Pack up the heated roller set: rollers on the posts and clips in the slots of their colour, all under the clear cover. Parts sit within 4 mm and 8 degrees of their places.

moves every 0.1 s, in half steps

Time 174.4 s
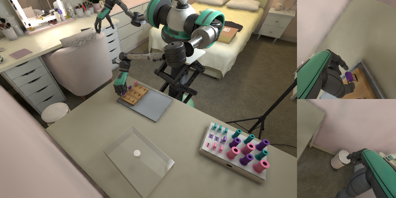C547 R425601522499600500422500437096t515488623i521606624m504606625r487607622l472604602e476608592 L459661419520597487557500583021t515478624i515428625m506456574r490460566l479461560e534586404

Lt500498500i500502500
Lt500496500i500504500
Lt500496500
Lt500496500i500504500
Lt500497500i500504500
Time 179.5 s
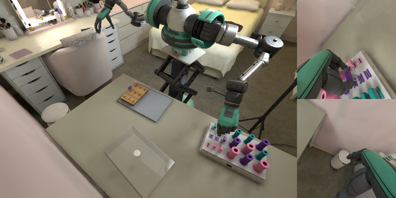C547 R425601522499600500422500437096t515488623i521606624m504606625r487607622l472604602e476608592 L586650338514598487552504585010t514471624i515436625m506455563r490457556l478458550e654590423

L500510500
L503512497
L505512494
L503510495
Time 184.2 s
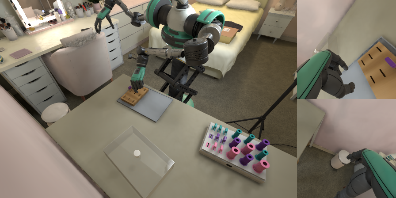C547 R424601522499600500422500437096t515488623i521606624m504606625r487607622l472604602e476608592 L486650415519597486556501583021t515479624i515428625m506457574r490460566l479461560e550576391

L425502570500502500500e421514557
L429504565e432526558
L449516546e451530546
L472528527500500500500
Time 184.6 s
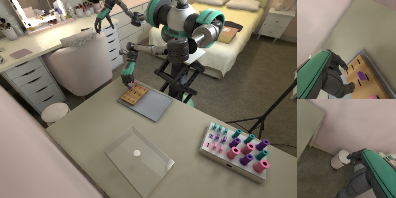C547 R424601522499600500422500437096t515488623i521606624m504606625r487607622l472604602e476608592 L470652431520597486557500582021t515479624i515428625m506457574r490460566l479461560e535581402

L490520509
L498506501
hold
hold
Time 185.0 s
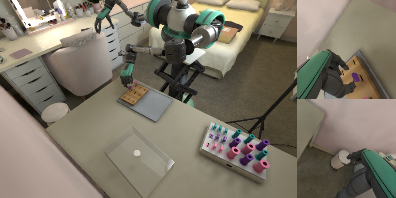C547 R425601522499600500422500437096t515488623i521606624m504606625r487607622l472604602e476608592 L468654432520597486557500583021t515479624i515428625m506457574r490460566l479461560e533582404

L501512502
L499526502
L501530502
L500524500
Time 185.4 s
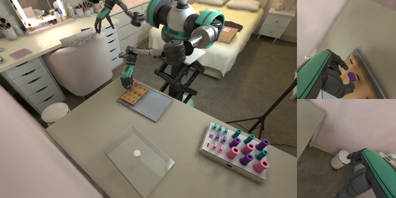C547 R424601522499600500422500437096t515488623i521606624m504606625r487607622l472604602e476608592 L468659432520597486557500582021t515479624i515428625m506457574r490460566l479461560e533585405

L500514500
hold
hold
hold
Lt500496500i500505500
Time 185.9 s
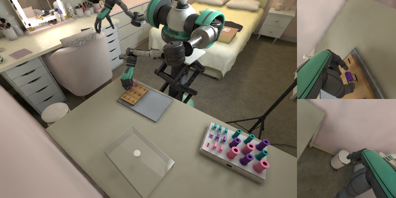C547 R424601522499600500422500437096t515488623i521606624m504606625r487607622l472604602e476608592 L468661432520597486557500582021t515478624i515428625m506457574r490460566l479461560e533586405

hold
Lt500496500i500505500
Lt500497500i500505500
Lt500497500i500505500
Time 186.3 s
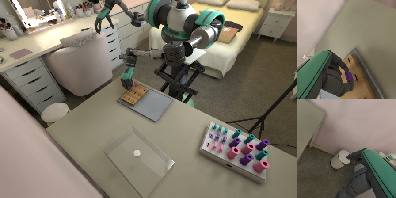C547 R425601522499600500422500437096t515488623i521606624m504606625r487607622l472604602e476608592 L468661432520597486557500582013t515474624i515434625m506457574r490460566l479461560e533586405

Lt500497500i500505500
Lt500501500i500501500
Lt501495499i501505498m500500499r500500499l500500499
Lt501490498i502510497m500500497r500500497l500500497
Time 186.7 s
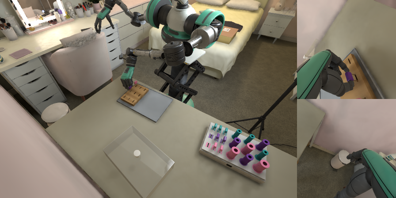C547 R424601522499600500422500437096t515488623i521606624m504606625r487607622l472604602e476608592 L468661432520597486557500582012t515473624i516437625m507457574r490460565l479461559e533586405

Lt501485497i502513496l501500497
L502488499t501486496m500500497r500500497
L502466499t501486496i502514496m500500497r500500497l501499498
L508452493m500500497l500500498
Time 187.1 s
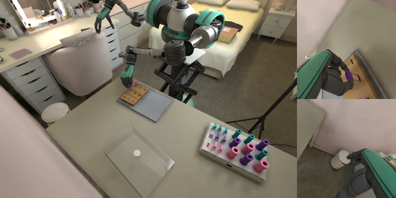C547 R424601522500600500422500437096t515488623i521606624m504606625r487607622l472604602e476608592 L468656432520597486557500582010t515472624i516437625m507456570r490460562l479460556e533584404

L521450479m500500497r500500497l500500498
L541460461m500500497r500500497l500500498e542468458
L560478441e561472446
L573490428500498500500m500500497r500499498l500499498e578482439
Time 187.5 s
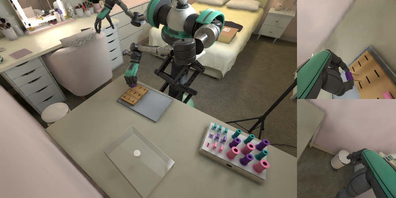C547 R424601522500600500422500437096t515488623i521606624m504606625r487607622l472604602e476608592 L478649422519597486557501582010t515472624i516437625m507456566r490460559l479460554e542578396

L578494425e587486443
L578496425500498500500e594486449
L577494427m500499498r499499499l500499498e598486457
L578494427e604492463
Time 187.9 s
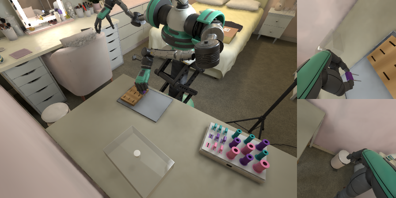C547 R425601522500600500422500437096t515488623i521606624m504606625r487607622l472604602e476608592 L493648408519597486556501583010t515472624i516437625m507456564r490459557l479459552e563575384

L579494429500498500500e607496473
L579496429r500499499e611498482
L580494431e616498491
L582494432e621500500
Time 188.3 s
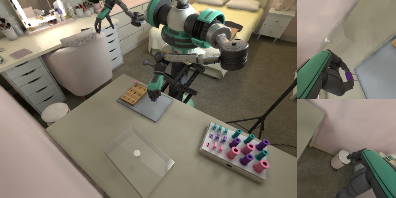C547 R425601522500600500422500437096t515488623i521606624m504606625r487607622l472604602e476608592 L513647390519597486555501583010t515472624i516437625m507455563r490458556l478459551e587575380

L583496434500498500500
L583496434
L585494433
L585494435501498502500
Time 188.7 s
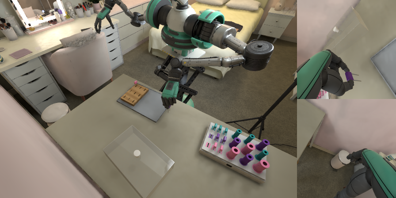C547 R424601522500600500422500437096t515488623i521606624m504606625r487607622l472604602e476609592 L531646375518597487554501584010t515472624i516437625m507455563r490458556l478459551e615579385

L586494437
L588494439
L588496439
L586496439498498501500
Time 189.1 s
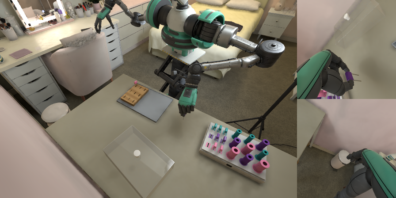C547 R425601522500600500422500437096t515488623i521606624m504606625r487607622l472604602e476609592 L550645362518598487554502584010t515472624i516437625m507455563r490458556l478459551e637585399

L587494441e565524573
L589494442
L589494442501498502500
L588500445
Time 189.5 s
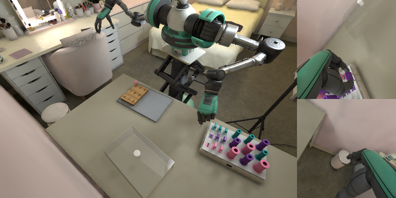C547 R425601522500600500422500437096t515488623i521606624m504606625r487607622l472604602e476608592 L569643349517598487552503585010t515472624i516437625m507455563r490458556l478459551e649589414

L580502447e523512543
L563512459498498501500t502486497r500499499
L537526477
L516528491
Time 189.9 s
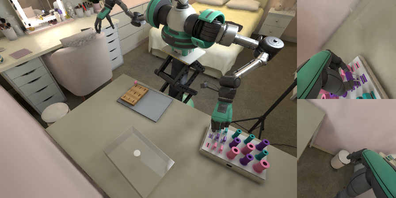C547 R425601522499600500422500437096t515488623i521606624m504606625r487607622l472604602e476608592 L581647341517598486552503585010t515472624i516437625m507455563r490457556l478459551e653590420

L505516496
L500506500
hold
hold
hold
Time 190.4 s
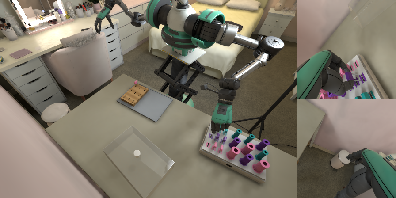C547 R425601522499600500422500437096t515488623i521606624m504606625r487607622l472604602e476608592 L581649341517598486552503586010t515472624i516437625m507455563r490457556l478459551e653590420

L496502501504500501500
L494506502509498502500
L498510501
L501512498
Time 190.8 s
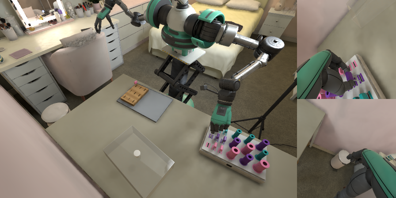C547 R425601522499600500422500437096t515488623i521606624m504606625r487607622l472604602e476608592 L580650342516598490551501586010t515472624i516437625m507455563r490457556l478459551e652590419

L503512495502500499500
L505512494
L503510497
L501508498
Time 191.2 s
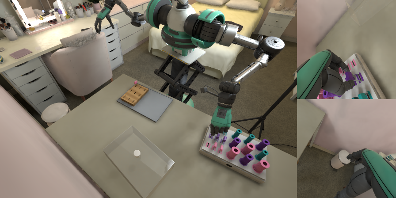C547 R425601522499600500422500437096t515488623i521606624m504606625r487607622l472604602e476608592 L581653341516598491551500586010t515472624i516437625m507455563r490457556l478459551e652589418

hold
L500502500
hold
hold
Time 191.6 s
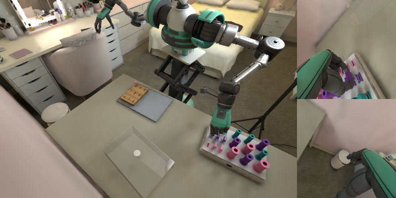C547 R425601522499600500422500437096t515488623i521606624m504606625r487607622l472604602e476608592 L581654340516598491551500586010t515472624i516437625m507455563r490457556l478459551e651589418

hold
hold
hold
hold
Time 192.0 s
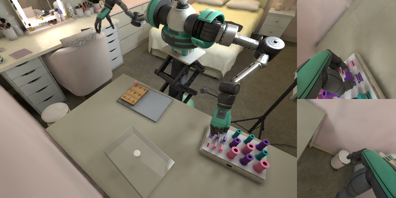C547 R425601522499600500422500437096t515488623i521606624m504606625r487607622l472604602e476608592 L581654340516598491551500586010t515472624i516437625m507455563r490457556l478459551e651589418

hold
hold
L501510502
L499522502e500504500
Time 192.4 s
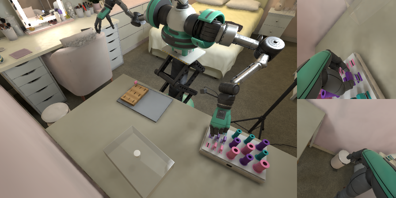C547 R425601522499600500422500437096t515488623i521606624m504606625r487607622l472604602e476608592 L581655341516598491551500586010t515472624i516437625m507455563r490457556l478459551e651589417

L499526502e498510499
L500520500e499502498
L502510499e497500497
L500504500
